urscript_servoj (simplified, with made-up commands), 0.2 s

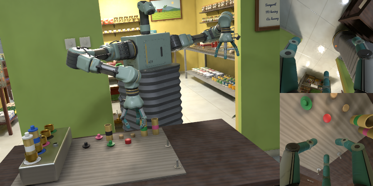R joints 100 71 -120 114 -119 83 129, 398 -395 123, 0 0 -100, 34 94 0, 56, tips 0 -36 146, 31 18 146, -31 18 146. L joints 115 87 -88 123 -131 144 -75, 304 439 338, 0 0 -100, 53 -85 0, 142, tips 0 82 147, 71 -41 147, -71 -41 147. Torso joints 422. Base. Camera 1388 -1049 561, -80 56 -23, 59 80 -10
right: servoj([1.7515, 1.2327, -2.0959, 1.9895, -2.0765, 1.4494, 2.2545])
right: rq_move(155)
right: set_thumb([0.000, -0.036, 0.146])
right: set_index([0.031, 0.018, 0.146])
right: set_middle([-0.031, 0.018, 0.146])
left: servoj([2.0006, 1.5185, -1.5402, 2.1534, -2.2826, 2.5143, -1.3171])
left: rq_move(0)
left: set_thumb([0.000, 0.082, 0.147])
left: set_index([0.071, -0.041, 0.147])
left: set_middle([-0.071, -0.041, 0.147])
set_torso([0.422])
set_base([0.000, 0.000, 0.0000])

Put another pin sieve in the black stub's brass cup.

right: servoj([1.6972, 1.0441, -2.0676, 1.8738, -2.0229, 1.3962, 2.1230])
right: set_index([0.030, 0.018, 0.146])
right: set_middle([-0.031, 0.019, 0.146])
left: servoj([2.0001, 1.5198, -1.5403, 2.1541, -2.2815, 2.5127, -1.3161])
set_base([0.000, 0.000, -0.0003])
